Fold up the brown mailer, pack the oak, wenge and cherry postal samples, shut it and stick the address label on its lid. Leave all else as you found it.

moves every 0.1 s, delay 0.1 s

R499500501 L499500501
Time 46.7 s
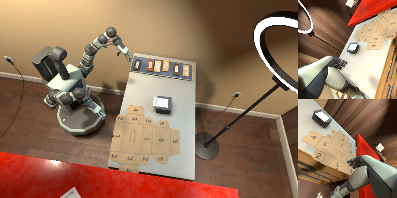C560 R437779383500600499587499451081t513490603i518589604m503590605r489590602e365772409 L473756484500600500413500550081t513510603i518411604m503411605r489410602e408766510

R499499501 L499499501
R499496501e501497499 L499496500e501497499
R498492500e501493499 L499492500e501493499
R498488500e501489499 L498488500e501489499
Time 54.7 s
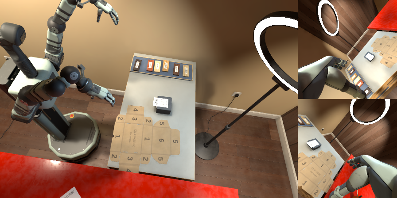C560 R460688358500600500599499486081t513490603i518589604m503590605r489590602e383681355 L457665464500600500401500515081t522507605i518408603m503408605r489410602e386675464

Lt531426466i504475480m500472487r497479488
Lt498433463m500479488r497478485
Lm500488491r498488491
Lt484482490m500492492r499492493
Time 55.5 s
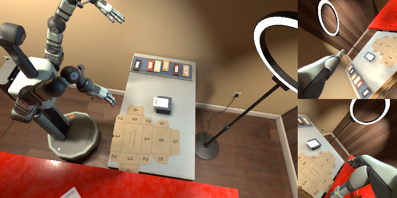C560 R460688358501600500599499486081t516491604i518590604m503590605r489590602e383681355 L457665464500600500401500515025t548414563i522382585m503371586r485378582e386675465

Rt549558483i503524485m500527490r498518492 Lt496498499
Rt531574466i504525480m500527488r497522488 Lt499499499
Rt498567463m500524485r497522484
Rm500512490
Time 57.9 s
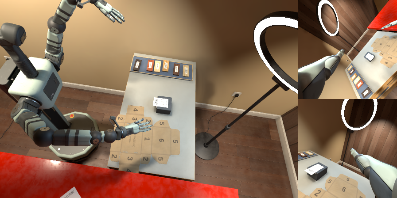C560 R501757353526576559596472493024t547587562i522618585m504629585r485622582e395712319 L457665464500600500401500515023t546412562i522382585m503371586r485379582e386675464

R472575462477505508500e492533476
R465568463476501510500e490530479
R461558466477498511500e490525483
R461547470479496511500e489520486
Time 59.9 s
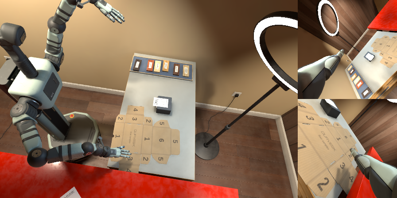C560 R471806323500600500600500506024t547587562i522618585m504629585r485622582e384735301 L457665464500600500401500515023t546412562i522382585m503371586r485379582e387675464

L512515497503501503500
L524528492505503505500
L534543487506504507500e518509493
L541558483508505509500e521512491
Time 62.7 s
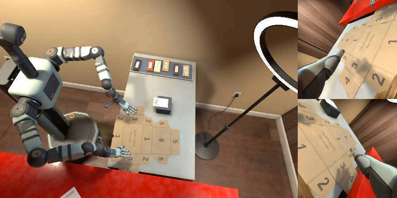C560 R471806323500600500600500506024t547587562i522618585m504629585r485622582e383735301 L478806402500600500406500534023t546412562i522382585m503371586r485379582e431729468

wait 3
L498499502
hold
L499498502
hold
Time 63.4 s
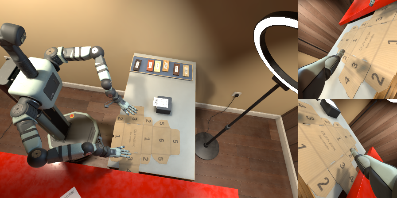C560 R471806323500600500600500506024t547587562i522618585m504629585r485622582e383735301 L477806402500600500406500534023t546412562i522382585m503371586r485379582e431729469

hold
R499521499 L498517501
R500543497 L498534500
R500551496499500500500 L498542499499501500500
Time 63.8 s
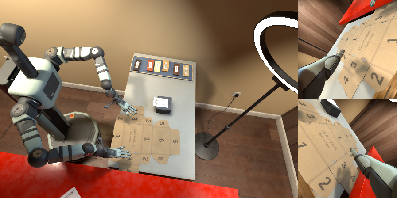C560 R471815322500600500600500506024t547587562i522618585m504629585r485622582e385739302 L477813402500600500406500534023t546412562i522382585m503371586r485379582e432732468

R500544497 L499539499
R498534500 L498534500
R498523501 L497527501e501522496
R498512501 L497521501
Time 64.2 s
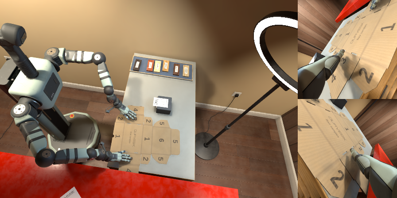C560 R471830321500600500600500506024t547587562i522618584m504630584r485622582e388746303 L477828401500600500406500535023t546412562i522382585m503371586r485379582e433742466

Ri500502497m499500499 L499516501
Ri500502497m499499501 L500510500
Rm500498502 Li500498497
Rm500497504 Li500498497m501502502
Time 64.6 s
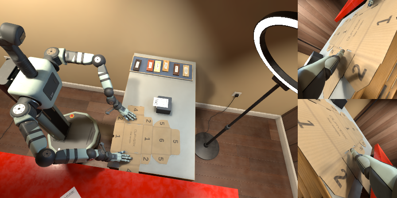C560 R471831321502600500600498506026t547587562i522620582m503632582r485622582e388747303 L477832401501600499406502535025t546412562i522381583m503369583r485379582e433745465

Ri501501497 Li501498497m501502503
R496503502i501501497m500496505 L498502503i501498497m501503503
R484504509i501501497m500495505e493503495 L489503510i501498497m502503504
R469504517i501501497m500495506 L479503517i501498497m501503503
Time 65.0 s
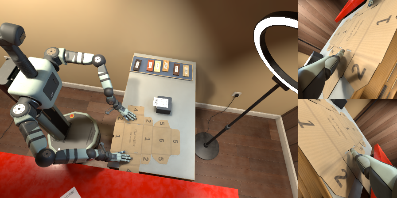C560 R470831322502600500600498506026t547587562i521621582m503632582r485622581e386747302 L476832402502600499406502535026t546412562i522380582m504369582r485378581e433745467

R459504522i502500497r501499501 L472503522i501499497m501505505r500501501
R457503523 L470502523i500499497m500506507r500501501
R458503523i502499498m502493508 L471502523i500499497m500505506
R460503522i500500499 L473503521i500499496m500506507r500501502
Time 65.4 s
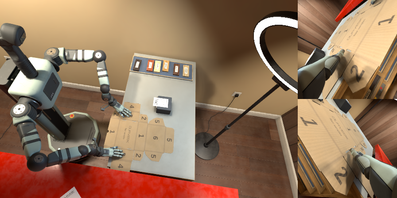C560 R456831330503600500600497506026t547587562i523620579m502632582r485622581e379746298 L466832409502600499406502535026t546412562i523379582m504369583r485378581e433743474

R460503521500499503500i500502500m502492509r501499502 L473503521
R461503520i499502500m502491509e486503494 L474503520e496500517
R474502514i499499502m502491510 L482502514i500501502m499506507e499502512
R488503506i499498503r500497503 Lm499507508r499501501
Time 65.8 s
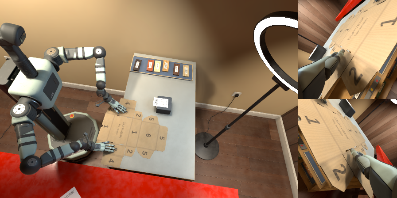C560 R441831338503600500600497506027t547587562i523623579m503631582r486622582e372747294 L456832417502600499406503535026t546412562i523379578m505369582r485378581e431742481

Rm502492509r500496504
Rm502491510r500497503 Li500500501m498508509
R497502502500499502500m502490510r499500500
R500496510501497500500m502489511r499500500 Lm498509509r500501501
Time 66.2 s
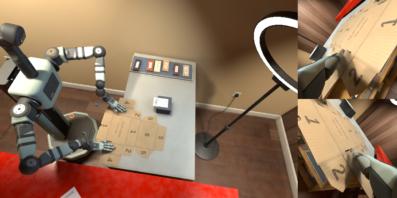C560 R440831339503600500600497506026t547587562i522621581m503630584r486621583e371747294 L456832417502600499406503535026t546412562i523379581m504369583r485378582e431742483

R504490520502493496500 L499500502m498509510
R511495533503489489500m504491509r500500499 L504483503m499509510
R516505540504488484500m502499501 L510464503501500501500m499509510
R518511543505487482500m499506494r500501499 L521455503500499499500m500503503
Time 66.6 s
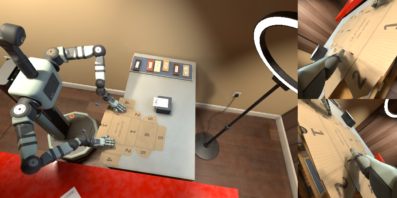C560 R445830351517598505597482518021t547587562i522621581m506620594r485621582e374751295 L458825418502600499406502535022t546412562i523379581m503377592r485379582e431737484

R519512543505487482500m498508492 L530456503499499498500m501496496r500499499e495477509
R520514543505487481500 L537458503498499497500m501495495e495483510
R519516540505488482500m499503497 L539460504498499496500m501495494
R513520529503492488500 L539461504499499495500m500497496
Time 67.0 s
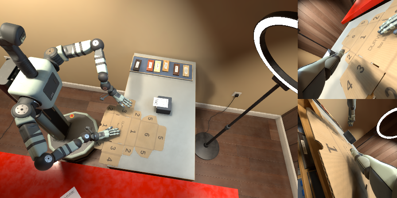C560 R455836368540590516584457533025t547587562i522621581m504628586r485622582e383763304 L473807419506600497406506534024t546412562i523379581m504373588r485378582e429728487

R506522517e511525518 L535463503499499496500
R501515508 L521476501499499497500
L507491500
hold
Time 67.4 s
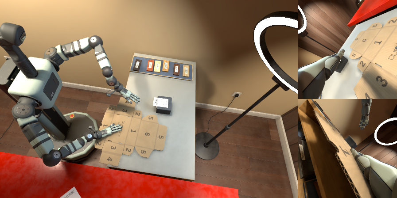C560 R457840373545587519580451534026t546588562i522622579m503631583r485624579e386769308 L483797419510599496406511533024t546412562i523379581m504371585r485378582e428724487

Rt501499501i501498502m501498503
Ri501497503r501497503
Ri501498503m501496505r501497504
Rt501499502i501497503r501496505
Rm501495505 L500501501
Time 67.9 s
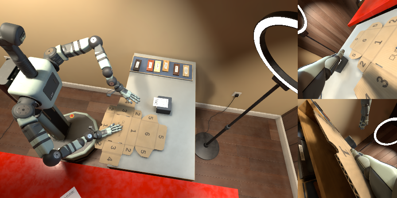C560 R457840373545587520580451534026t546588562i522622579m503631583r485624579e386770308 L483797419510599496406511532025t546412562i523379581m504371585r485378582e428724487

Rt501499501m501495505r501495505
Rt502498501i501497504
Rt501499501r502495505
Ri501497504m501496505
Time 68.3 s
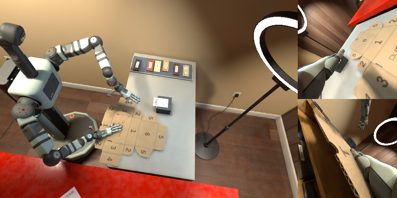C560 R457840373545587520580450534026t546587562i522621580m503630584r485623580e386770308 L483798419510599496406511532025t546412562i523379581m504371585r485378582e428724487

Rm501496505 Lt503502501i499502502
Rt501499501i501497503m501495506 Lt516516510i498508509m500505506r501502502
Rr501496505 Lt518540525i497519516m500516513r502509509
Lt500563537i496526519m500526516r503520516
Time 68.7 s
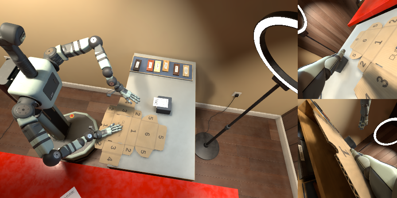C560 R457840373546587520580450534025t547587563i522621581m504629585r485622581e386769308 L483798419510599496406511532029t556421568i521384587m504374589r485379583e428724487

R497509501i501497503r501495506 Lt464575533i497519512m500529513r504525516
Lt454560518i498514507m500521507r503517510
Lt463533505m500513503r502513505
Lt484517497
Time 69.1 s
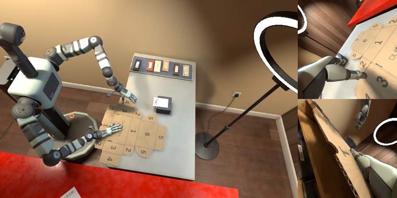C560 R458840373546587520580450534025t547587563i523620581m504629585r485622582e386770308 L483798419510599496406511532075t533494606i518408603m504404605r489403600e428724487

Lt491508498r500504501
R498510501497500501500 L505498502495498504500t495498500i500503501m500504500r500505500
R500511500497500496500t501499500 L513496505485493511500t496492501i500506501m500507500r500507500
R502512500496499490500 L520495508478490516500i500509501m500510500r500509500
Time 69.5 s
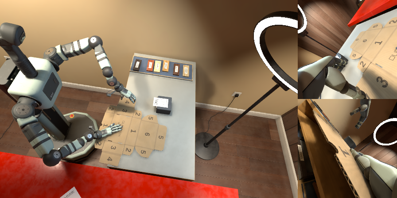C560 R458840373547586519579449534025t547587563i523620581m504629586r485622582e386770308 L483797419508599494406510531081t514508604i517412605m504411605r490411602e428724487

R505513500496499486500i500497503 L522495510476489518500t500495500i500509500m500511500r500510500
R507513500496500483500t501500500 L522494509476489518500t500497500m500504500r500506500
R508513500495500482500t502499500 L521495508476488518500t500497500m500504500r500505500
R509512500495500482500i500498503 L519504506477488518500t500496500i500497499
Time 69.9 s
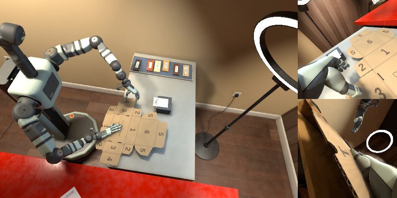C560 R461841372565574517566434535025t546587562i523620582m504629586r486622582e386779313 L491795421487591462401493515063t513500605i517425607m504423605r490422602e427730493

R509511499496500483500t501499501 L516517503478486518500t500499500m499500500
R509510500496500486500t504498501 L513529499479485518500t500492500i500503500m500502500
R508509500496501489500r500495505 L510537496480484518500t500500499i500500499m500501500
R506508500497501494500i499497503 L506532495485487514500t500501500i500499500m500500499
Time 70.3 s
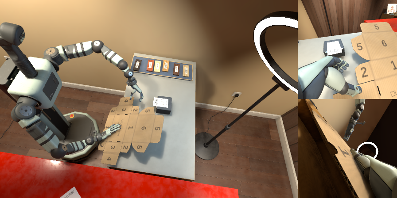C560 R464841372583554515545420539025t546587562i523621581m504629586r485622582e385790323 L498800421476569431405469502060t513496605i517424606m503424606r490425602e429741493

Rm500495505 L502517497493494507500t500502500i500501500m500501500
R503508500498501502500i500498502 Li500502500
hold
Rt504499500
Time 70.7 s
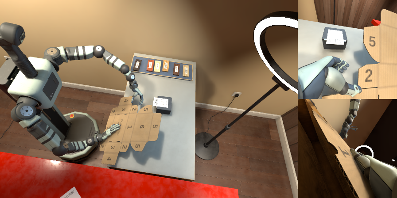C560 R465841372587547514539417539025t546587562i522620582m504629586r485622582e385793327 L499808420476555420410456497058t513496605i517425605m504425605r490425602e429749491

hold
Rt502499501
L502500500
L502500499
Rr501495506
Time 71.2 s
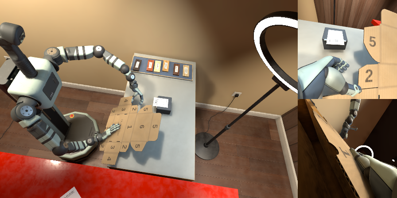C560 R465841372587547514539417539026t548587562i522621581m503629585r484622581e385793327 L500808420477555420410457496058t513496605i517426605m504426605r490425602e429749490

hold
hold
Rt500500501r502495505 L498501483497503498500e503508492
Rr502496504 L496500465496508497500t500499500i500502500m500502500r500502500e506510479
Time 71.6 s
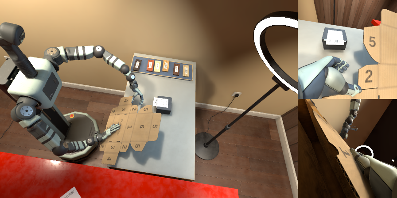C560 R465841372587547514539417539025t548587562i522621581m503629585r484622582e385793327 L500808419477555420410457497058t513496605i517426605m504426605r490425602e429749490

Rr502495505 L495499455497514499500t500496500i500505500m500505500r500505500
Rt499500501i501497503m502495505r502494506 L496495457498517502500t500494500i500506500m500506500r500507500
L493490471499511503500t500491500i500508500m500508500r500509500
R503507499498500504500 L490486487499503503500t500490500i500509500m500509500r500510500
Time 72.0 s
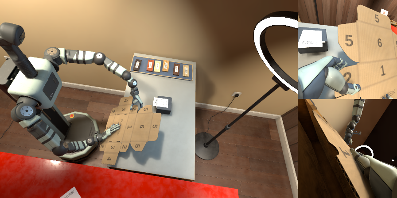C560 R465841372587547514539416539025t548587562i522620581m503629585r485622581e385794327 L496806400460551424412457517045t513490605i517432605m504432606r490432602e432750473

R500507500499501510500t500500501r502494506 L493492498498499500500t500489500i500511500m500511500r500510500
R497507500499501517500m502495506e502480478 L498502500496499495500t500490500i500511500m500511500r500510500
R494506500500500524500i501497503e503471471 L501510500496501491500t500490500i500499500m500506500r500505500
R491505500500500529500e504463469 L500514499495504487500t500496500r500505500
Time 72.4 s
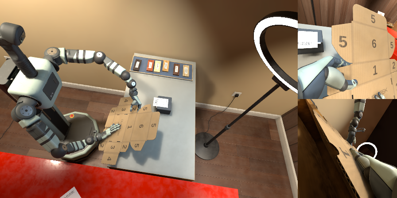C560 R463842372581557514549422538027t548587563i522621580m504631584r485623580e385790323 L495805400463550422410461518026t513479605i517438606m504443606r490443602e432750477

R489504501500500531500t498500501r501493508e504461472 L496516500495506484500t500496500m500500499
R489504501500500530500t499501500r501493508 L493517501495507482500t500498499i500510499m500504499r500504500
R491504501499500527500m500492509 L489515501494508480500t500493497i501515498m500506498
R493505500498500524500i500496505r500491510 L485514501494509479500t501489496i501518498m500507498
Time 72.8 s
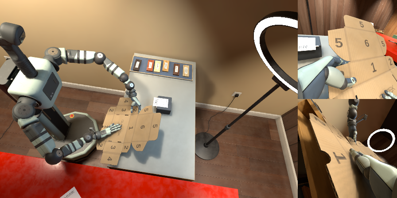C560 R458840373555582517574443535027t547587563i523621580m505632582r486625578e385773310 L494812401470553421405488528021t513473604i517434606m503444605r490448602e429759484

R495507500498500519500t501500499m499491510r500491511 L483510501495509476500
R497508499498500514500t500500499i499496505m499490511r499490511 L481508501495510473500i500513498
R498508499498500510500i499495506m498490511r499489512 L480507501496509471500i500511498m500504499r500501500
Ri499495506m498490510 L481507502496508471500t500498500i500509498m500504499r500502500e489520511
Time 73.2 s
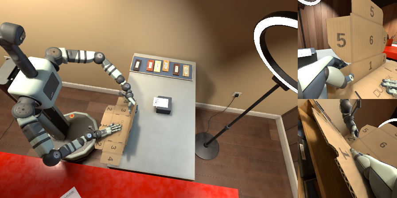C560 R457840373545588518580452535026t547587562i524621581m505630585r486622581e386769308 L489815402479557421410520538006t514464601i517444605m503448604r490449602e426764489

R498509499t501500501i498496505r499491509 L482507502497508472500r500503500e490520507
Rt502499501 L484509502498507474500t500498500i500507499m500503500
Rt501500501i498496504r499492508 L485512502498505476500t499511504i500501501m500497502r500497500
Rt499500500i499494505 L486514502498503480500
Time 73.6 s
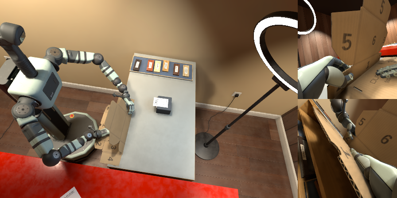C560 R457839373544588518581453536024t548587562i522620583m504628587r485620584e386768308 L483818403495559420429554545002t514463601i517447605m503450604r490451602e422772493

Ri499495505r500492507 L490511501499502488500t499510503m500496501
Rt499500500i500498502m499493506 Lt499504501
Rm499494506 Li500503499
Rt498501500r500493506 L500502499500500503500m500500499r500499500
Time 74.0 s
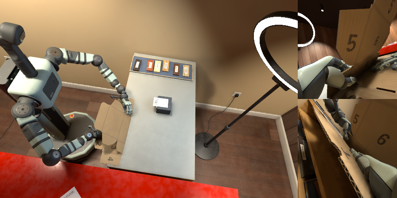C560 R457839373544588518581453535024t548587562i522620582m504627587r485620584e386768308 L481821404502558419439565545016t513474605i517445606m503446606r490447602e420776493

Rr500494505 L504498498500498513500t500504499i500499499m500497499r500495500
Rt501500500i500498502m499494506 L510494497501496523500t500507499i501494499m500494499r500492500
Rr500493506 L514491498502495528500t500510500i501489499m500491500r500490500
Rt502499500m499494506 L514492499502494529500t500511500i500486499m500490500r500489500
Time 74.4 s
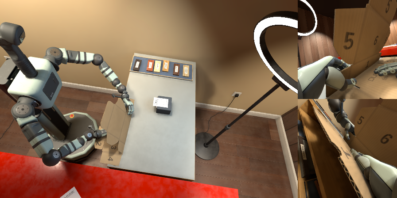C560 R457840373543588518581453535024t546588562i522620582m504628586r485620583e386768308 L484819403489558419421545542028t512481604i518439605m503440605r490440602e423771493

Rr500492507 L515494501503491528500i500488499m500492500
Rr500493507 L516496503506490525500t500505500
Rm498495506 L517499507511490519500i500499500
Rt500500501i499498502m498495505 L518502510516492512500i500502501
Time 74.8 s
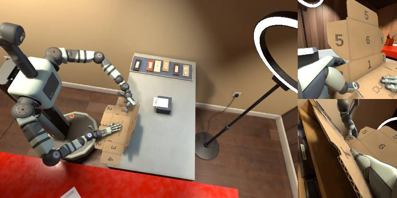C560 R457840373543588518581453536024t546588562i523620582m504628586r485620583e386768308 L490817404479559422406510532046t512489604i518427604m503432605r490432602e426763491

L517505513522496503500i500504501
Rt501499500m499495505 L515506513527499496500i500504501e509475484
Rm499495505 L510506511528501490500
L505505508527503487500
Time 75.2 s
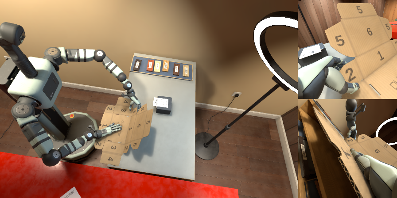C560 R457840373543589518581453536024t545588562i522620581m504628586r485621583e386768308 L496820410484583447405502531044t512489604i518432605m503432605r490432602e430753485

Rt502499501r500493507 L502504506526505486500
Rt504499501 L501504505526505486500
L500505504526504487500
Rt501500500i500498503r500494507 L500505504524504488500
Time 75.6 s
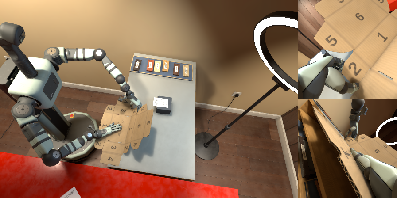C560 R457840373543589518581454535025t548587562i522620581m504628586r485621582e386768308 L498823413501598483408508539044t512489604i518432605m503432605r490432602e432745478

Rt501499500 L501503502515503492500
Rr500495506
Rt500499501i500498502m499495505r500495505 L500500501
Ri499499501 L500500501500500500500
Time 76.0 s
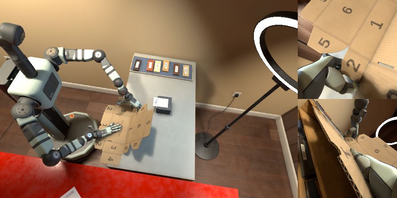C560 R457840373543589518581454535025t547587562i523621581m504629586r486621583e386768308 L498823414508600496410509542044t512489604i518432605m503432605r490432602e432743475

Rt500500501i499499502r499495505 L497500501t500498500i500502500m500501500r500502500
Ri499498503m498495505 L485501503t500497500
Ri499498502 L471501506t501492499i500504499m500502500e497498522
Ri499496504 L464497502t501500500i500501500m500500501e497495520
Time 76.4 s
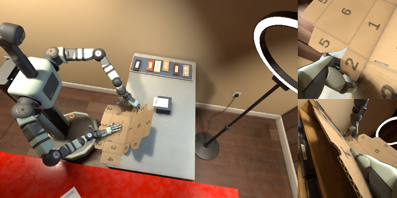C560 R457840373543589518581454536025t547587562i522621581m504629585r485622582e386768308 L494823415509600496410509542041t512487604i518433605m503433605r490434602e432742477

Rt500499501i500498502m499495506 L463493494t500501500m500501500
Rm499495506 L470490481
L477492472
L487496467500506501500i500501500
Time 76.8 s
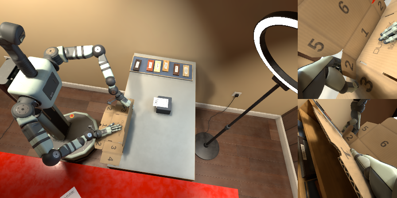C560 R457840373543588518581453535025t546587563i522620582m503629586r485621583e386768308 L481820411508600496410509542040t513486604i518434605m503434605r490434602e431739481

Rt500500501i500498501m499496504 L496497469500513500500
Rt502499501i500498501r500496504 L502486487500520500500
Rt500500501i500498500 L506474509500525500500
L508469518500528500500e493484529
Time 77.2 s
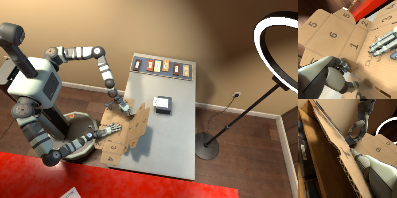C560 R457840373543589518581454535025t548587563i522621581m504629586r485621582e386768308 L480814404507600494424509564039t513486604i517435605m503434605r490434602e431734480

Rt500500501i500496502 L508473516500529500500e494490521
Ri500497501 L509481510500529500500i500499500
Rt501499501 L510489504499529500500
Rt499500501i501498502 L510495500499528500500
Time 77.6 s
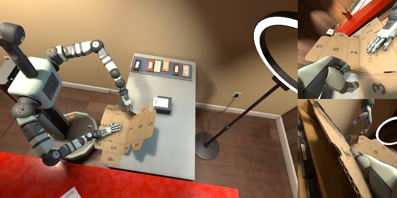C560 R457840373542589518581454535025t547587562i522619580m503629585r485622582e386768307 L483805408504600491457509590040t513487604i518435605m503434605r490434602e430731484

Rt500500501 L510496498499528500500
Rt500499501 L510496499500528500500
Rt501499501i500498503 L509496499500527500500
Rt500499501 L505497499499517500500
